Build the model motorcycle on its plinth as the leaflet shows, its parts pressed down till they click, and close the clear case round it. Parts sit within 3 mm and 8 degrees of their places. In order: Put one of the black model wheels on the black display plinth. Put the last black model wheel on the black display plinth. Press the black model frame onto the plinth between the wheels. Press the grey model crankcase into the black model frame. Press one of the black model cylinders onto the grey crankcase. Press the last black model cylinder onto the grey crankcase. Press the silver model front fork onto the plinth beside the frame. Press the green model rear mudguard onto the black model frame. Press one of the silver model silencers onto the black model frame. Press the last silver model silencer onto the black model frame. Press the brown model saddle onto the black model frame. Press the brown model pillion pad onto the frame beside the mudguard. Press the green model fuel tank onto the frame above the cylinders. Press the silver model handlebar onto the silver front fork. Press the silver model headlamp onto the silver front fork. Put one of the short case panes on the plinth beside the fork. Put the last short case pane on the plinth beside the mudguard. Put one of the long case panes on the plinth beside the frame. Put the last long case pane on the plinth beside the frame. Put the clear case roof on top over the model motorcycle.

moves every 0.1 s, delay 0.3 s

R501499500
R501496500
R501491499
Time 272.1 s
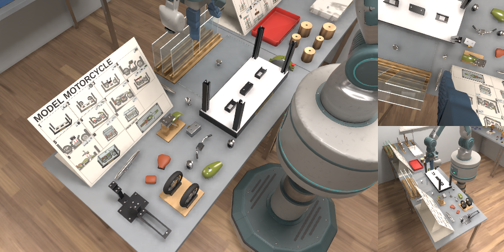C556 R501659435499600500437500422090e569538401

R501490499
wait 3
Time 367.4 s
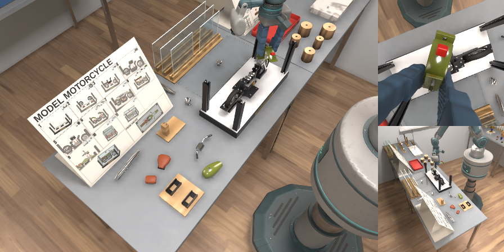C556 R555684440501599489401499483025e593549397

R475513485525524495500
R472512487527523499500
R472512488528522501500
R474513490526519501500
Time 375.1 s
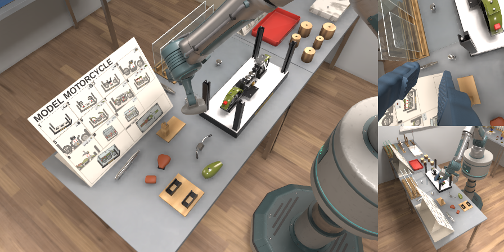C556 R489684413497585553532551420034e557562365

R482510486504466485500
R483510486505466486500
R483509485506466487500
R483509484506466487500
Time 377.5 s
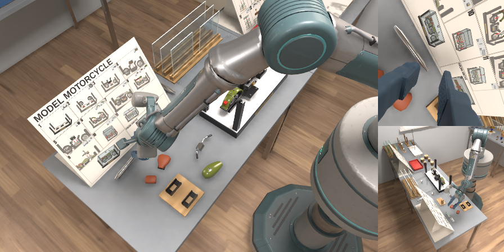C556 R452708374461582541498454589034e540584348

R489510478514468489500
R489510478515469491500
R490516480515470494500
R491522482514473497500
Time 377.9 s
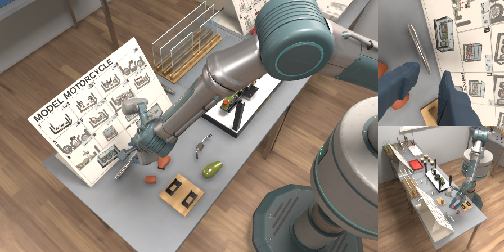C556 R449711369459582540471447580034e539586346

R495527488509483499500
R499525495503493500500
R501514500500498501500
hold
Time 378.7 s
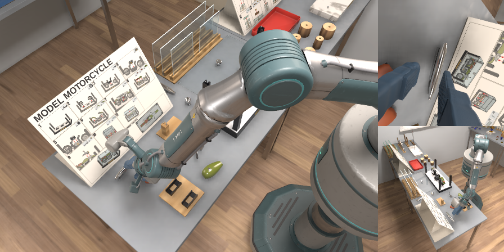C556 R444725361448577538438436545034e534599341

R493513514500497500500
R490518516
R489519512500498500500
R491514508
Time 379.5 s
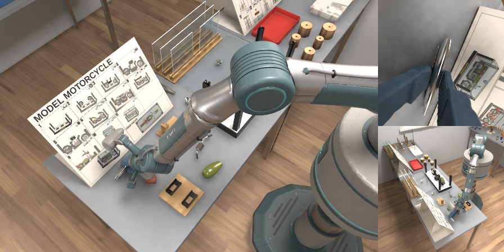C556 R438734367447577536436436542017e531609346

hold
hold
hold
hold
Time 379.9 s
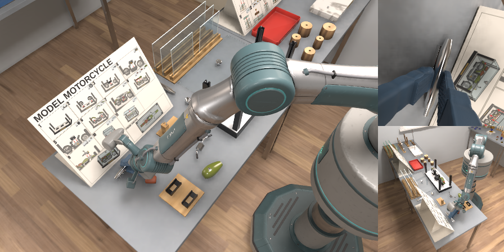C556 R438734368447577535436436543013e531610346

hold
hold
R502490500
R502477500
R501460500
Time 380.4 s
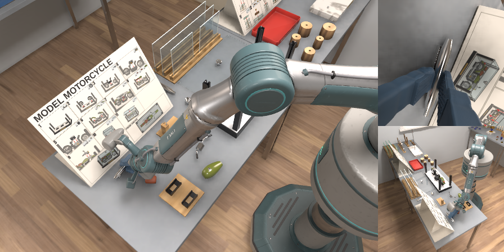C556 R438734368446576536437436543012e531610346

R502450500
R502444500
R502443500
R501443501
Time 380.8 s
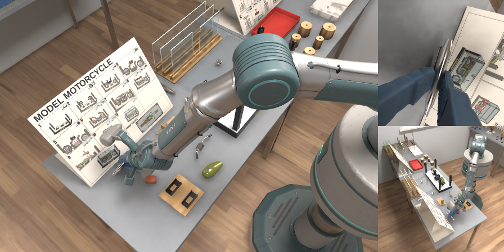C556 R437726368446576536436435542012e532603346

R501444501
R501446500
R503460500501500501500
R502480500
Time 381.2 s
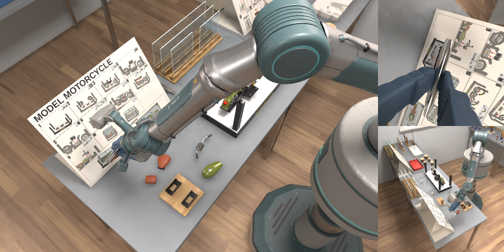C556 R438703368446577536436436543012e539585346

R501495500
hold
hold
hold
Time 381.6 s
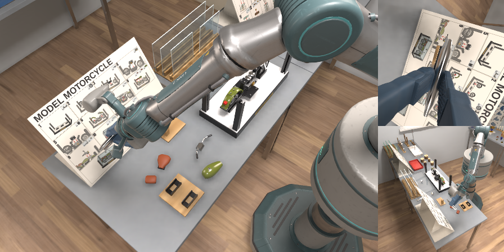C556 R438686368446576536437435542012e545575346

hold
hold
R502498500
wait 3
R508497513498507500500
R514495528497515501500
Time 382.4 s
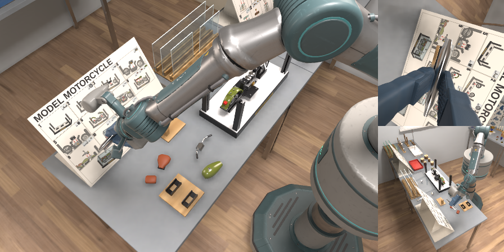C556 R438687367446576536437435542012e545575346

R520493544496523501500
R525493554495528501500
R529492558495531502500
R531492558496533502500
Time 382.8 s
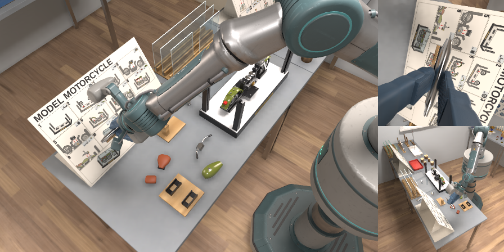C556 R441686375451577541444436553012e546574348

R534492556496535502500
R538494554496535502500
R543495551497536501500
R546496548497537501500
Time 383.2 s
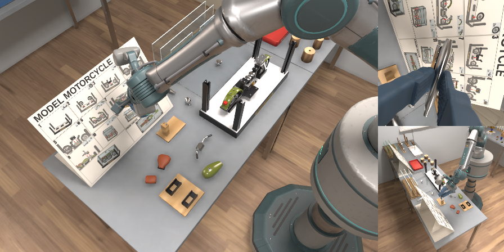C556 R453683400471580553477440577012e547573356

R549497544497538501500
R552498541497540501500
R556500537497541500500
R558502532497542499500
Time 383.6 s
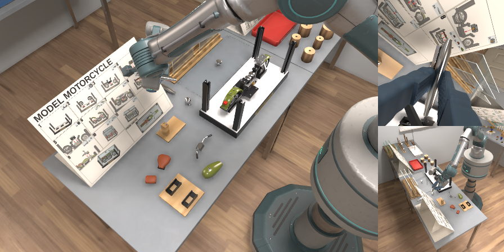C556 R471682421498583556522446581012e548573366

R558503526497543498500
R558504520498543497500
R556505514498543496500
R554506509497544496500
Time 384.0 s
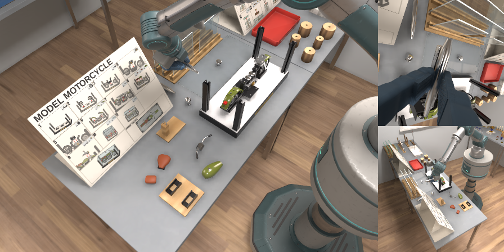C556 R495683436529586543566450556012e550575378

R551507504496544494500
R548506501495543493500
R543506497495542492500
R539507495494541491500
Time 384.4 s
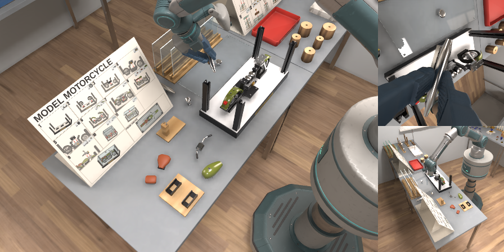C556 R518686441551585513585447508012e553579391

R531519494494535492500
R523532495494527494500
R514543495496517496500
R507546497498508498500
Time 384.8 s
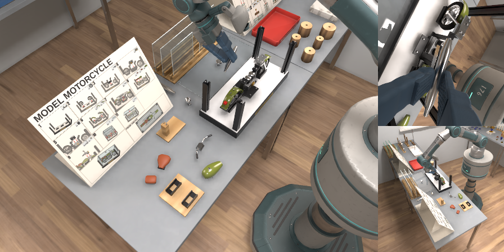C556 R535690440557578473569437464012e559586406

R502540497
R501529498
R501515499501500501500
hold
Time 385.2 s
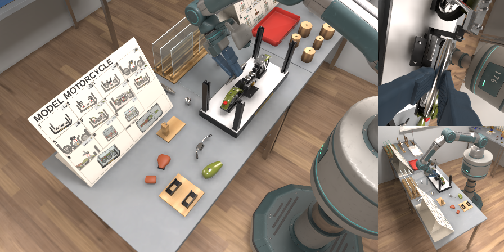C556 R540708439553572456556431454012e560601416

hold
hold
hold
hold
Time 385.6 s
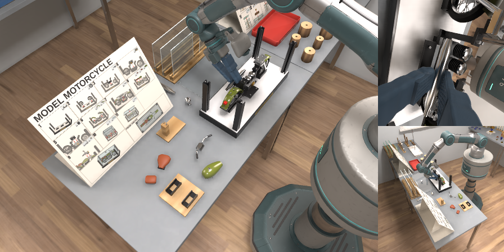C556 R540714439553573457557432454012e559606417

R500499499
R499499498
hold
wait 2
R501507497
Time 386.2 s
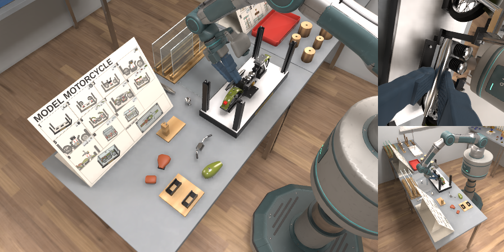C556 R539714439553573457557432454012e558606417

R502514496499501500500
R502514496
R502510498
R501505499
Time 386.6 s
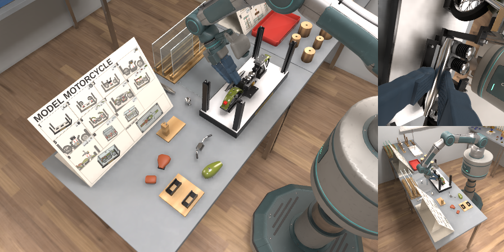C556 R539716438553573457557432454012e558607417

hold
hold
hold
R501502498
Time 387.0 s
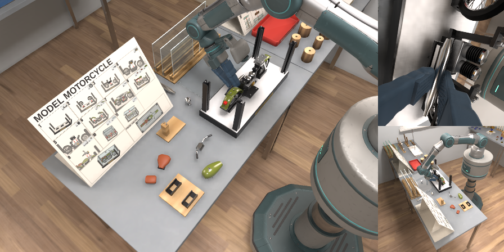C556 R539721438553573456556431454012e558611417

R501505498
hold
R501504498500500500500
hold
hold
